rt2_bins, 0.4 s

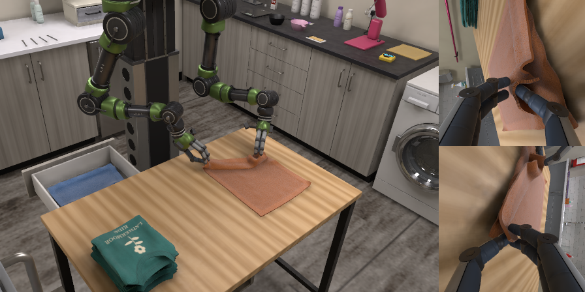R 358 -60 869, 75 36 -56, 52 22 83, 0, tips 0 -6 143, 12 3 146, -12 2 145. L 460 147 876, 51 -68 -52, -32 42 -85, 7, tips 0 13 145, 12 -11 147, -12 -11 147. Base. Camera 1386 -947 1851, -61 57 -56, 66 75 5

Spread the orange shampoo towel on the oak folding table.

0 128 128 128 128 128 128 255 128 128 128 128 128 128 128 128 128 129 128 125 132 131 128 255 128 124 128 128 133 128 128 133 128 128 128 128
